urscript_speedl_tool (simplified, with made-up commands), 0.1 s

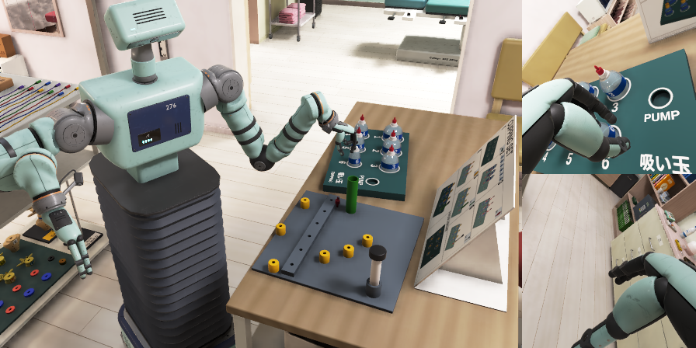R -405 693 792, 0 100 0, 59 0 -81, 81, tips 13 -10 103, 18 89 104, 3 90 105. L 249 808 1405, 8 99 -7, -93 5 -36, 11, tips 13 -22 104, 13 -56 105, 5 -37 63. Base. Camera 925, -2 53 85, 100 3 0

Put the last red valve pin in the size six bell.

right: speedl(in_tool([0.000, 0.000, 0.000, 0.00, 0.00, 0.00]), a=5)
right: rq_move(0)
right: set_thumb([0.000, 0.000, 0.000])
right: set_index([0.000, 0.000, 0.000])
right: set_middle([0.000, 0.000, 0.000])
left: speedl(in_tool([0.178, 0.161, 0.055, 0.00, 0.17, -0.03]), a=5)
left: rq_move(220)
left: set_thumb([0.000, 0.000, 0.000])
left: set_index([0.000, 0.000, 0.000])
left: set_middle([0.000, 0.000, 0.000])
set_base([0.000, 0.000, 0.00])
